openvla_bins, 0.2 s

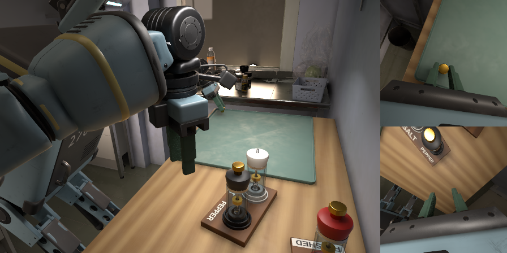R -14 59 442, 5 91 41, 48 33 -81, 39. L 149 -92 1187, 52 82 22, -27 41 -87, 24. Base. Camera 1272, -5 -91 -41

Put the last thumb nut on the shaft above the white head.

128 128 128 128 128 128 91 127 113 117 128 128 128 41 128 128 128
